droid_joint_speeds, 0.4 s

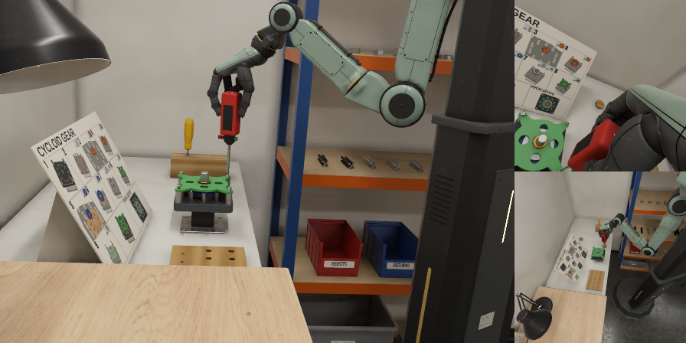R joints -40 0 127 0 -91 1, 412 305 293, -1 0 -100, 77 63 -1, 36, tips 20 28 149, 31 82 150, 8 83 150, -13 52 68. Torso joints 821. Base. Camera -734 949 487, 81 -52 -26, -52 -85 7

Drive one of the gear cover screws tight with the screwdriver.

[0.00, 0.00, 0.00, 0.00, 0.00, 0.00, 0.82, 0.000, 0.000, 0.000, 0.000, 0.000, 0.000, 0.000, 0.000, 0.000, 0.000, 0.000, 0.000, 0.000, 0.000, 0.000, 0.000]
